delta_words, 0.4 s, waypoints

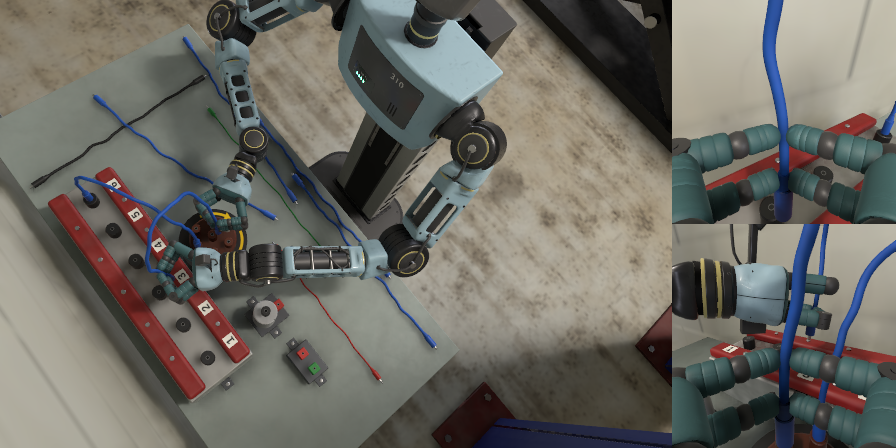R -80 1057 334, -34 4 -94, -94 2 34, 4, tips 19 -9 109, 19 11 109, -19 10 109, -19 -10 108. L -183 1029 228, -98 16 -11, -11 -1 99, 3, tips 19 9 109, 19 -10 109, -19 -10 109, -19 10 109. Base. Camera 1263, 16 93 32, 98 -17 0

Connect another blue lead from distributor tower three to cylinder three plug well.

R left 13 down 21 near 34 tipaway 1 cw 10 close 4t500509493i500486489m500486489r500512490 L left 26 down 27 near 16 tipnear 1 cw 2 tipleft 8 close 3t500491493i500513490m500512490r500487490 B500500500
